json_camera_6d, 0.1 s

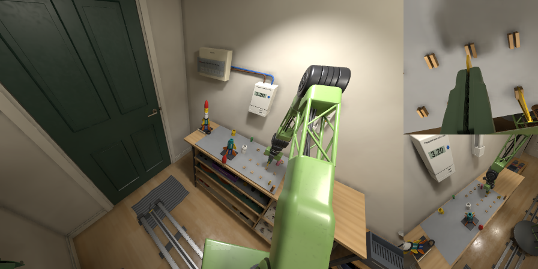R 528 228 1061, 0 78 63, 74 43 -52, 2. Base. Camera 931, 0 -78 -63
{"arm": {"position": [0.528, 0.228, 1.061], "rotation": [0.677, -0.463, 0.571, 0.736, 0.429, -0.524], "gripper": 0.002}, "base": [0.000, 0.000, 0.000]}

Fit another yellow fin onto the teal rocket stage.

{"arm": {"position": [0.515, 0.191, 1.041], "rotation": [0.629, -0.486, 0.606, 0.777, 0.396, -0.488], "gripper": 0.000}, "base": [0.000, 0.000, 0.000]}
